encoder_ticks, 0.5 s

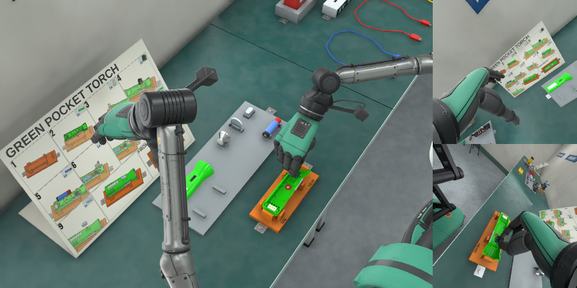R joints 67 51 -76 102 106 -59 -59, 425 -85 72, -1 8 -100, -12 99 8, 2, tips 15 33 125, 16 56 126, 6 44 66, -10 42 58, -21 41 53. L joints 76 44 -32 99 54 -105 30, 548 257 374, 0 0 -100, -100 0 0, 96, tips 15 12 123, 21 -106 124, 4 -106 125, -12 -107 122, -28 -104 102. Torso joints 271. Camera 47 624 1157, 41 -47 -79, -75 -66 1
2805,2631,1182,3207,3249,1378,1379,2,15,33,125,16,56,126,6,44,66,-10,42,58,-21,41,53,2913,2551,1686,3180,2667,851,2392,96,15,12,123,21,-106,124,4,-106,125,-12,-107,122,-28,-104,102,271

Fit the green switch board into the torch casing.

2802,2625,1178,3201,3243,1377,1373,0,16,40,123,17,48,123,6,44,66,-10,41,58,-21,41,53,2913,2551,1686,3180,2667,851,2392,96,15,12,123,21,-106,124,4,-106,125,-12,-107,122,-28,-104,102,271
